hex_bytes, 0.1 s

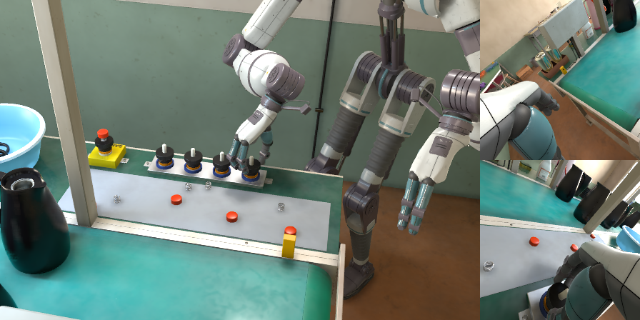R 61 931 1246, 1 100 0, -84 1 -54, 45, tips 21 25 153, 34 89 155, 9 92 155. L 394 741 860, 0 100 0, 51 0 86, 119, tips 21 14 152, 30 -130 154, 6 -130 154. Base. Camera 992, 2 59 80, 100 -3 0

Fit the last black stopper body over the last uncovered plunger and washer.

7FE809811800800800BEC7F37A681A80D82681A80283481D800800800800800800000800800800800800800800800800800800800
